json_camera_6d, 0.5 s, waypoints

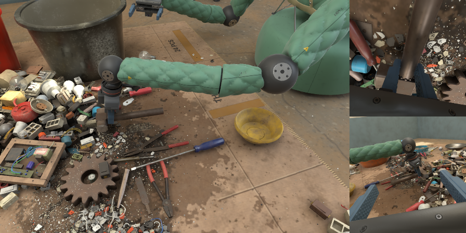R -132 -439 1057, -14 74 -66, -99 -14 5, 110. L -238 4 908, -20 74 65, 21 68 -70, 26. Camera 700, -2 -72 -69
{"right": {"position": [-0.132, -0.439, 1.057], "rotation": [0.053, -0.659, -0.751, -0.988, -0.141, 0.054], "gripper": 0.110}, "left": {"position": [-0.238, 0.004, 0.908], "rotation": [0.957, 0.003, 0.289, 0.211, 0.678, -0.705], "gripper": 0.026}}

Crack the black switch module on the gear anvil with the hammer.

{"right": {"position": [-0.132, -0.438, 1.057], "rotation": [0.054, -0.658, -0.751, -0.988, -0.142, 0.053], "gripper": 0.110}, "left": {"position": [-0.232, -0.031, 0.803], "rotation": [0.824, 0.103, 0.558, 0.192, 0.874, -0.446], "gripper": 0.000}}
